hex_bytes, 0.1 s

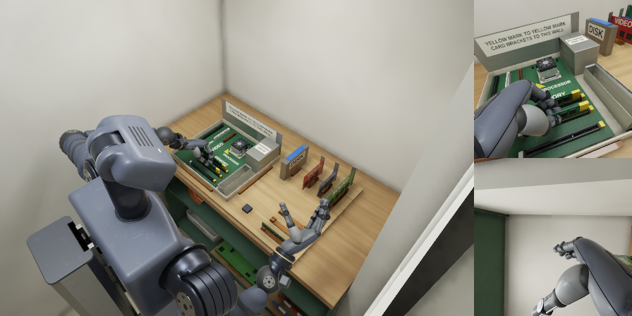R 169 747 539, -5 -68 73, 99 5 12, 96, tips 15 -12 123, 21 106 124, 4 106 125, -13 107 122, -28 104 102. L -137 1027 961, 36 89 -28, -70 6 -71, 0, tips 16 -41 124, 23 -55 125, 6 -55 125, -10 -43 56, -22 -42 51. Base. Camera 1088, -1 72 69, 100 2 0

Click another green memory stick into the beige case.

8008008008008008000008008008008008008008008008008008008008008008007EB80A828800800800FFF800800800800800800800800800800800800800800800800800800
